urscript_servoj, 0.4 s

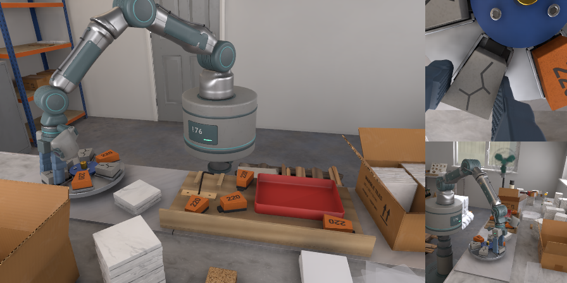R joints 16 58 76 2 38 -15, 708 -192 862, 15 -2 -99, 4 100 -2, 51. Torso joints 229. Base. Camera 1157 610 1353, -79 -44 -42, -49 87 -1
servoj([0.2833, 1.0067, 1.3187, 0.0300, 0.6645, -0.2704])
rq_move(111)
set_torso([0.229])
set_base([0.000, 0.000, 0.0000])

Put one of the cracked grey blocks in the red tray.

servoj([0.2796, 1.0102, 1.2187, 0.0104, 0.8212, -0.2523])
rq_move(137)
set_base([0.000, 0.000, 0.0001])
